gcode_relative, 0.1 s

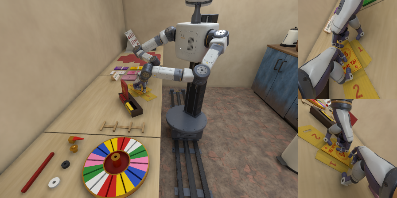R 502 -127 14, 30 -1 -95, 95 -4 30, 37, tips 15 11 112, 15 82 114, 6 43 74, -10 40 66, -22 39 59. L 556 -56 2, 2 4 -100, 4 100 4, 10, tips 17 -28 107, 18 -64 107, 6 -43 74, -10 -40 66, -21 -40 60. Base. Camera 1094 689 525, -53 -65 -54, -76 65 -4

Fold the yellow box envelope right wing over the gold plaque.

T1 G91 G1 X1.6 Y0.2 Z3.9 A0.0 B0.0 C0.0 S36.6
T2 G91 G1 X0.0 Y0.0 Z0.0 A0.0 B0.0 C0.0 S15.0
